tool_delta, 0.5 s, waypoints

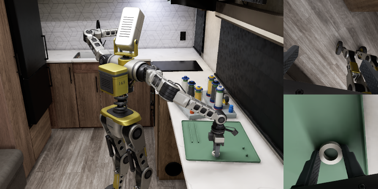R 381 843 1234, 0 100 0, -7 0 -100, 38. L -136 566 2191, 0 100 0, 68 0 -74, 110. Base. Camera 862, -1 38 93, 100 1 0

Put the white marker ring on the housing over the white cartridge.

R497486477500500497492
